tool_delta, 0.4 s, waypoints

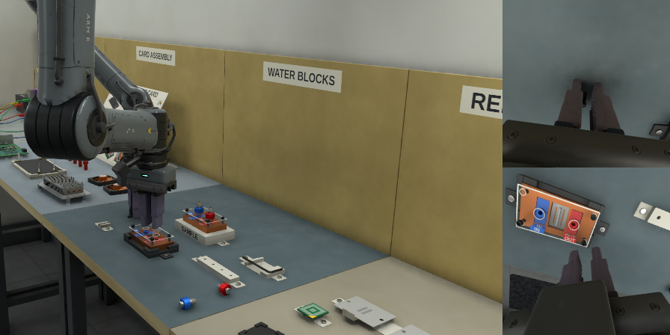R -200 422 1155, 0 100 0, 92 0 -39, 17. L -283 492 1405, 0 100 -1, 54 0 -84, 16. Base. Camera 505, 1 25 97, 100 -3 0

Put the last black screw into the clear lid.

R493502476500499410500 L500500500500500500484 B500500500
